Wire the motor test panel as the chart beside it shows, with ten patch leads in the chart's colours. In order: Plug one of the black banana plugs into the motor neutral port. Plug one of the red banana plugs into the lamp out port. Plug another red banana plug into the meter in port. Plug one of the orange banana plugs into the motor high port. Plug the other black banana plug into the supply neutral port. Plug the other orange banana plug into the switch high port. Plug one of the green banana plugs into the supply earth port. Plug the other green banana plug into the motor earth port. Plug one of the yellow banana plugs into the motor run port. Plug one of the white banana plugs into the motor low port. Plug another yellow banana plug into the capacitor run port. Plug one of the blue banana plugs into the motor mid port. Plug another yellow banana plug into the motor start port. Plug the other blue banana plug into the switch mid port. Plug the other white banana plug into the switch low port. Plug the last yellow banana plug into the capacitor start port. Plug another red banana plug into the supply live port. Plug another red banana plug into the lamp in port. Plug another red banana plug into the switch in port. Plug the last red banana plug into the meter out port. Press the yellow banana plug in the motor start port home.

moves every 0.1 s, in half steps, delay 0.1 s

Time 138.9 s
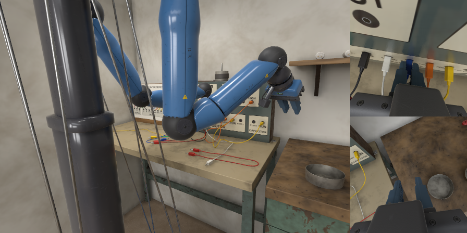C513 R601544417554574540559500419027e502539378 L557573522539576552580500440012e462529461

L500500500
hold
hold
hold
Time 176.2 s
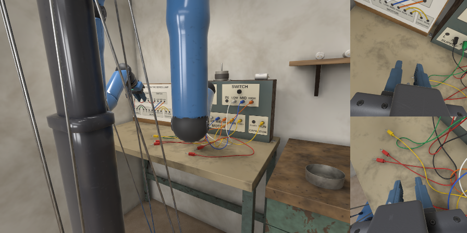C513 R510568482467574558587500550027e507539372 L446543538525573563593500464027e421539432

L433504527500496500500
R500500500 L459504518499496502500
L482502509
hold
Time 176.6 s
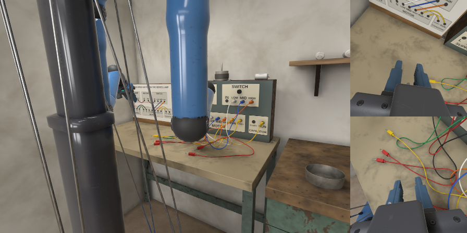C513 R510568482467574558587500550027e507539372 L433544544523574564594500467027e424539436

hold
hold
hold
B500503500
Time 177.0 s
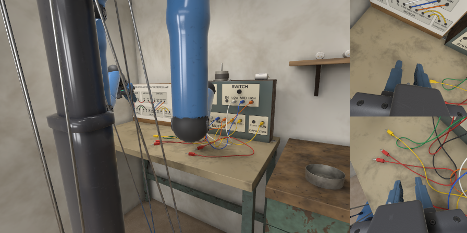C513 R510568482467574558587500550027e507539372 L433544543522574564594500467027e424539436

B500513500
B500526500
L492502504 B500537500
B500542501
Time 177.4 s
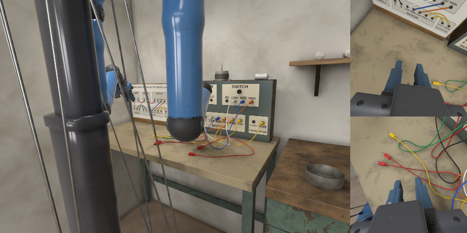C513 R505568485466574559587500550027e503539375 L429544547522574564594501467027e419539439

B500541501
B500533501
B500521500
B500507500
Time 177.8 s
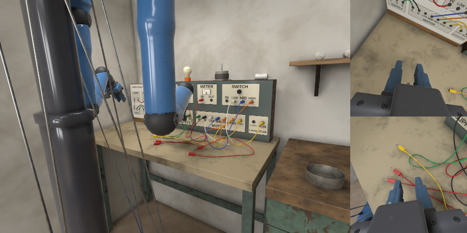C513 R489568498467575558587499550027e489539386 L412545559523574563594499467027e405539450

hold
hold
hold
hold
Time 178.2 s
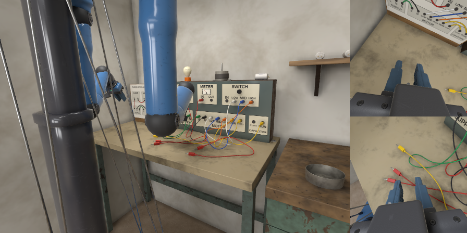C513 R491568496467574558587500550027e488539387 L414544557522574564594500467027e404539451

hold
hold
hold
hold
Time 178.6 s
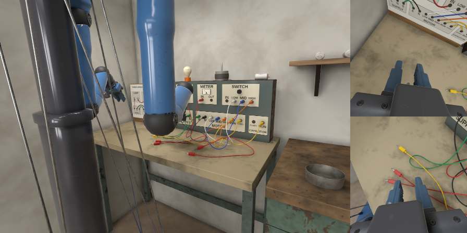C513 R489568497467574558587500550027e487539387 L412545559522574564594500467027e403539451

hold
R493502510500496500500
R481508526502490501500
R469514545503484503500
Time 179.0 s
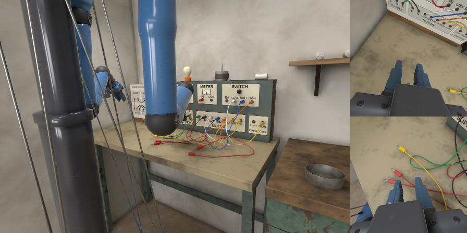C513 R489569498465574558585500552027e488540388 L413544558522574564594500467027e403539451

R459520563505476504500
R454524573507472504500
R449526576506470506503
R449528576505470506500
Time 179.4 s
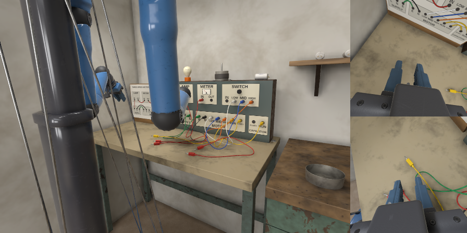C513 R479574513453571553574500567027e491540401 L413544558522574564594500467027e403539451

R452532571505472504500
R465542552505480504500
R480548531503488503500
R491538514
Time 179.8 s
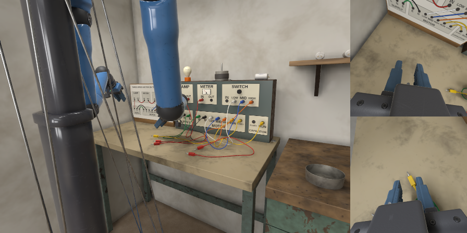C513 R470583526441567545561500579030e493536419 L413544558522574564594500467027e403539451

R499526504500498500500
R501512498
hold
hold
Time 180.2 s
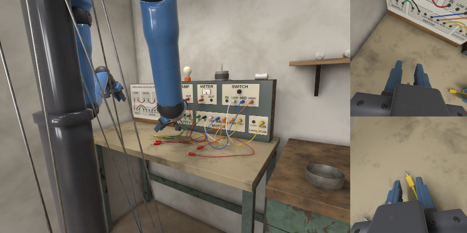C513 R470587527440567544559500580030e494535423 L413544558522574564594500467027e403539451

R500500500
R497502501
R491510508500498500500
R486520512500494500500
R481532515500492500500
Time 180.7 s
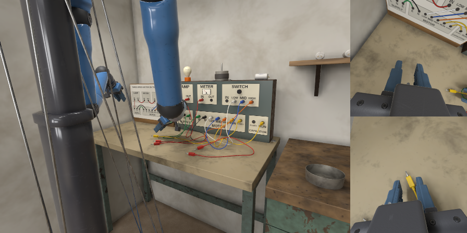C513 R469588528440567544559500581030e494535424 L413544558522574564594500467027e403539451

R481540515500494500500
R489534509
R497522503500500500470
R500510500
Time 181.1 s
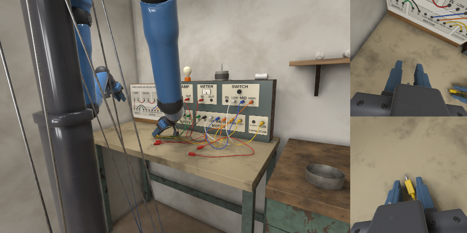C513 R465596531438567541555500583030e493532431 L413544558522574564594500467027e403539451

hold
hold
hold
hold
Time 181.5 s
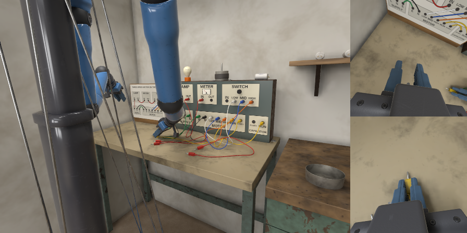C513 R465597531438567541556500583012e494532431 L413544558522574564594500467027e403539451

R498498499
R498488499
R500472500
R503450499
R508428494500502500500
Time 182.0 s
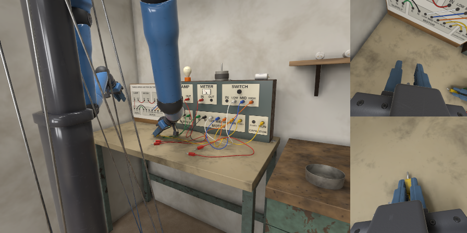C513 R465595531438567541556500583012e493533430 L413544558522574564594500467027e403539451

R527418481500512500500
R550416470500522500500
R568420457500528500500
R580428448500534500500
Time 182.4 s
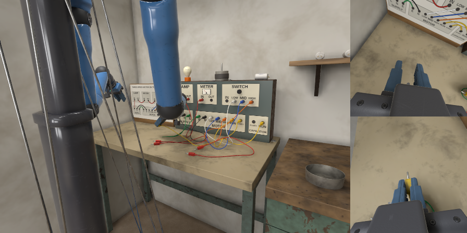C513 R471577527443567547563500578012e493536420 L413544558522574564594500467027e403539451

R588444440499538502500
R595460438499542502500
R600472435500544500500
R603482434500546500500
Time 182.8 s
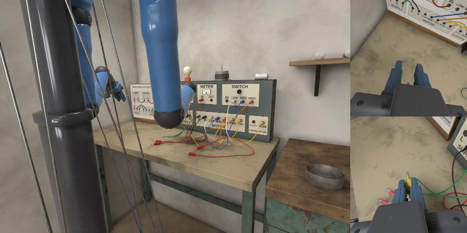C513 R490564514458567561582500557012e492539403 L413544558522574564594500467027e403539451

R605492433500546500500
R608498431501546498500
R608500431501548498500
R610500432500548500500
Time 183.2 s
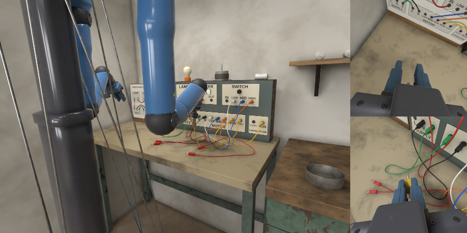C513 R513561499481567572597500525012e486540389 L413544558522574564594500467027e403539451

R610502430500548500500
R608506430498548499500
R608506431498548499500
R608508431500546500500
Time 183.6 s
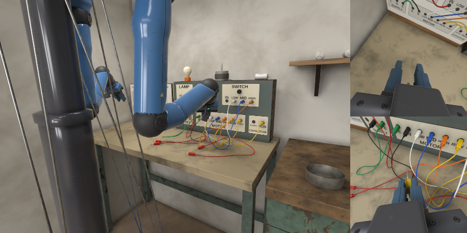C513 R537562484507567574599501490012e479538384 L413544558522574564594500467027e403539451

R606512431501546498500
R605516435499546497500
R604520451498542499500
R603524474500536500500
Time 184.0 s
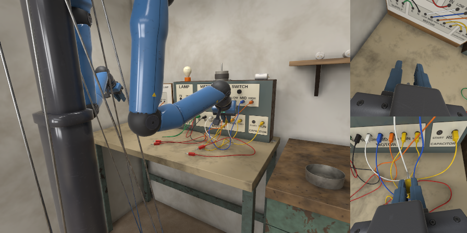C513 R560564469532567567590500457012e476538386 L413544558522574564594500467027e403539451

R592524515500524500500
R577520550498512499500
R566516569
R557514573
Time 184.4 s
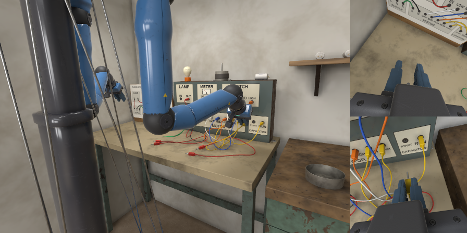C513 R580568471544567560580500441012e487540394 L413544558522574564594500467027e403539451

R548514566
R541514557
R528512538
R515508519
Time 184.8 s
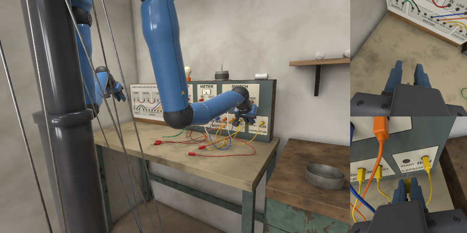C513 R591572486544567559580500440012e501539403 L413544558522574564594500467027e403539451

R506504508
hold
hold
hold
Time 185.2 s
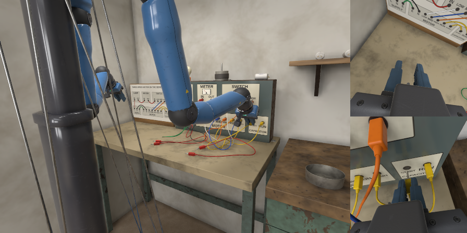C513 R594573489544567560580500440012e504538406 L413544558522574564594500467027e403539451

hold
R503502503
R506502506
R509500511
R512498514
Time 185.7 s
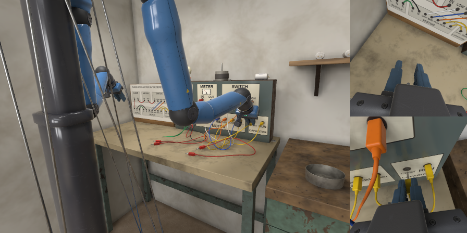C513 R595573490544567560580500440012e505538407 L413544558522574564594500467027e403539451

R514498517
R515500519
R515500519
R516500522
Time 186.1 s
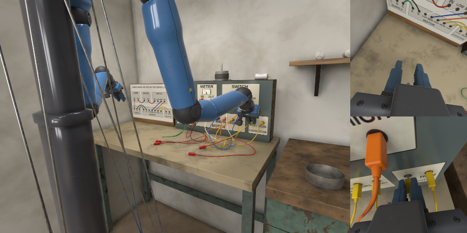C513 R597573493544567559580500440012e508537409 L413544558522574564594500467027e403539451

R518502523503500499500
R523502528
hold
R514500517
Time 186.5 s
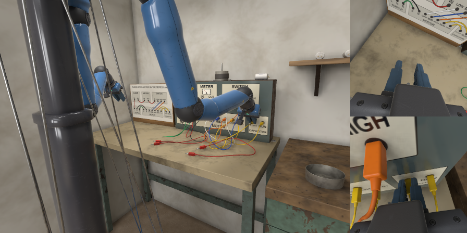C513 R598573494544568559580500440012e510536411 L412544557523573564594500467027e403539451

R506500506
R501500498
R499500497
R498500499
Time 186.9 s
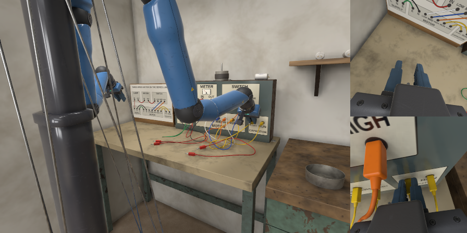C513 R598573494544567560580500440012e509537410 L413544559522574564594500467027e404539451

hold
hold
R498500499500500500515
R498500499
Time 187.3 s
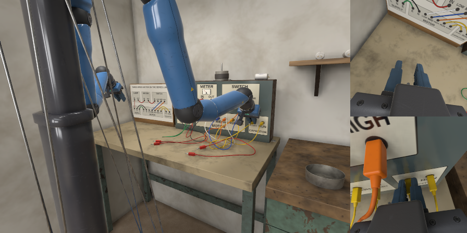C513 R598573494544567560580500440012e509537410 L413544558522574564594500467027e403539451

hold
hold
hold
hold
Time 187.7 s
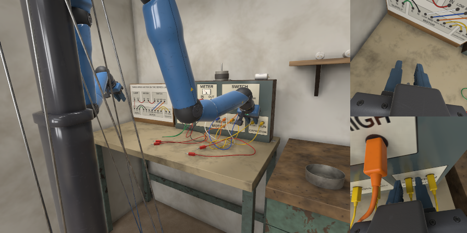C513 R597573494544567560580500440027e508537410 L413544558522574564594500467027e403539451

R501498498
R495492494
R488482486
R476466469
R464454455
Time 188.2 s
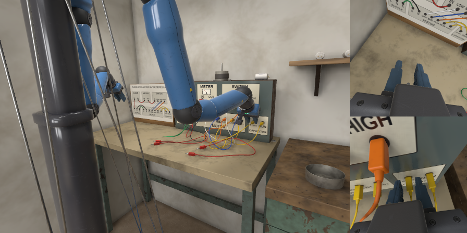C513 R596571492544567560580500440027e507537408 L413544558522574564594500467027e403539451

R442456446500492500500
R421464445500482500495
R406480472497468501500
R396494505497456501493
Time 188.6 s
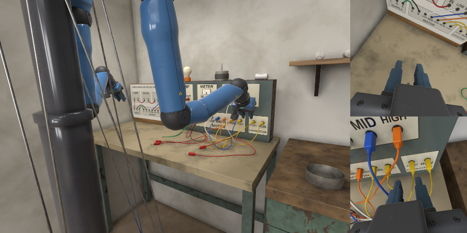C513 R584562481541567562584500446027e496540399 L413544558522574564594500467027e403539451

R394502523497450501500
R395504527497446501500
R397504528497446501500
R395502527497446501500
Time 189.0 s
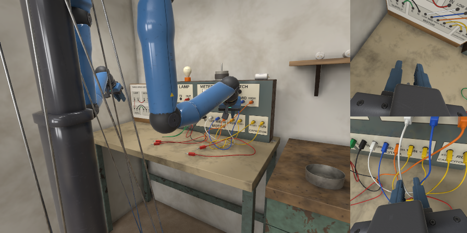C513 R561561484516569571598499479020e490540395 L413544558522574564594500467027e403539451

R395500527497446501500
R395500525497448501500
R395500527497448501500
R397502528498446499500
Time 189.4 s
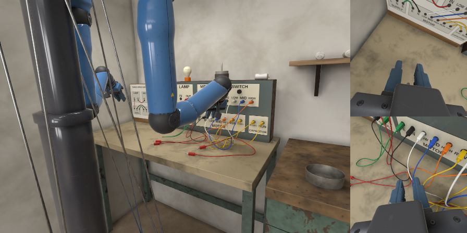C513 R538562489487570570598500518020e489540394 L413544558522574564594500467027e403539451

R397504528498446499500
R395506525498448499500
R395508525498448499500
R395514525496446499500
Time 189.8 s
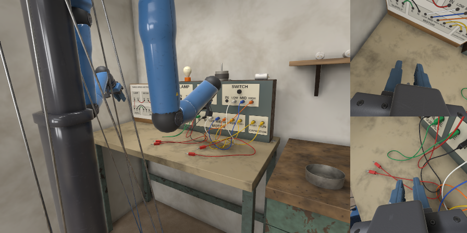C513 R515562495462572558584500555020e492540398 L413544558522574564594500467027e403539451

R395524527498446499500
R397536526498448499500
R404552524499452497500
R413564523499456497500
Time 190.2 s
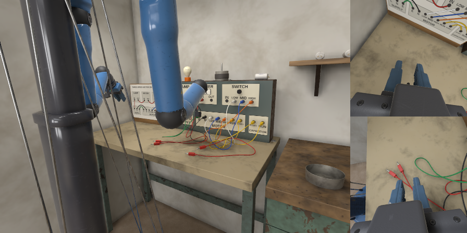C513 R492568500443573538555500583020e494539406 L413544558522574564594500467027e403539451

R431570518498464499500
R452570512500476500500
R475556505500488500500
R493536502
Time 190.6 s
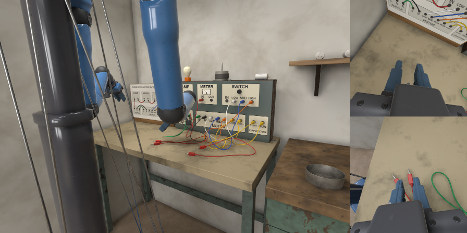C513 R476583504436574521531501595020e495538414 L413544558522574564594500467027e403539451

R500518500
hold
hold
hold
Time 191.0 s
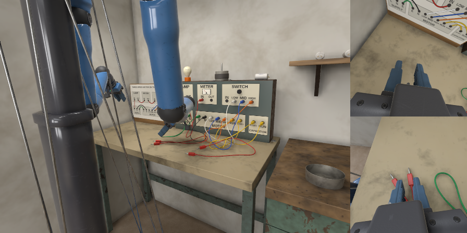C513 R476588504436574520530501595020e495537415 L413544558522574564594500467027e403539451

R491510503503500499500
R483522507
R481532508500498500500
R482536509
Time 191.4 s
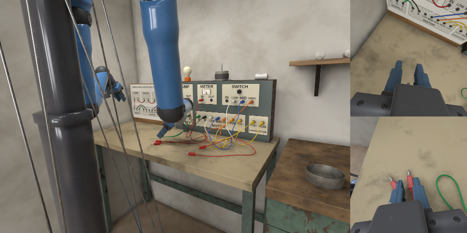C513 R473591505436574520530499596020e494537416 L413544558522574564594500467027e403539451

R487532506
R493522502501500498480
R498510499
hold
